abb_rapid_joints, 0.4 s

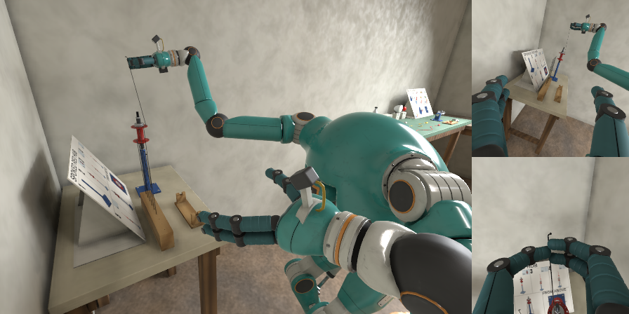R joints 113 35 45 78 19 -93 60, 723 -402 521, 96 24 -13, 24 -97 -4, 0, tips 0 -8 129, 12 4 130, -12 5 130. L joints 36 57 40 128 -68 64 -96, 450 239 329, 51 -85 -11, -82 -52 21, 126, tips 0 75 145, 12 -74 147, -12 -74 147. Torso joints 326. Base. Camera 534 548 525, -20 -91 -37, -98 21 2
T_ROB_R: MoveAbsJ [113.3,34.9,45.1,77.8,19.3,-93.3,59.9], vmax, fine, tool0;
T_ROB_R: g_MoveTo 0.0;
T_ROB_R: Set_thumb [0.0,-7.6,129.0];
T_ROB_R: Set_index [11.5,4.3,130.4];
T_ROB_R: Set_middle [-11.5,4.7,130.4];
T_ROB_L: MoveAbsJ [35.5,57.4,40.2,128.3,-68.4,64.0,-95.7], vmax, fine, tool0;
T_ROB_L: g_MoveTo 126.1;
T_ROB_L: Set_thumb [0.0,75.1,145.4];
T_ROB_L: Set_index [11.5,-74.1,146.5];
T_ROB_L: Set_middle [-11.5,-74.1,146.5];
Set_torso [325.5];
Set_base [0.0,0.0,0.0];

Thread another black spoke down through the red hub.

T_ROB_R: MoveAbsJ [111.9,34.3,45.9,79.3,19.7,-93.9,60.1], vmax, fine, tool0;
T_ROB_R: Set_thumb [0.0,-5.6,128.2];
T_ROB_R: Set_index [11.5,3.6,130.3];
T_ROB_R: Set_middle [-11.5,4.1,129.4];
Set_base [-0.1,0.1,0.0];
